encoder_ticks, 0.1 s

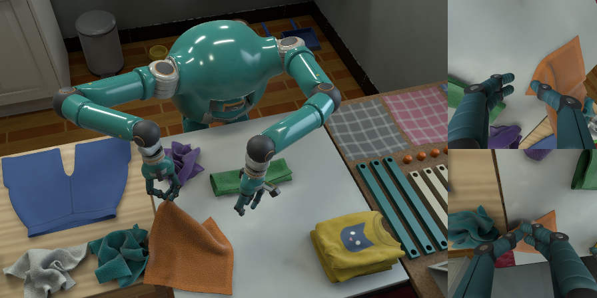R joints 119 99 -66 115 104 -86 -43, 499 -308 921, 24 10 -97, 0 100 10, 0, tips 0 -6 143, 12 4 144, -12 9 146. L joints 137 30 -80 65 -79 84 12, 592 -91 903, 14 -14 -98, 57 -80 20, 26, tips 0 22 146, 12 -21 146, -12 -22 147. Torso joints 303. Base. Camera 1166 -357 1993, -58 19 -79, 29 96 2
3403,3180,1298,3359,3231,1070,1554,0,0,-6,143,12,4,144,-12,9,146,3611,2385,1136,2788,1152,3006,2180,26,0,22,146,12,-21,146,-12,-22,147,303,0,0,2048

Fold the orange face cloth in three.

3398,3199,1302,3375,3243,1081,1547,0,0,-4,143,12,5,145,-12,5,144,3612,2370,1135,2781,1150,3021,2106,26,0,22,146,12,-22,147,-12,-22,147,303,0,0,2048
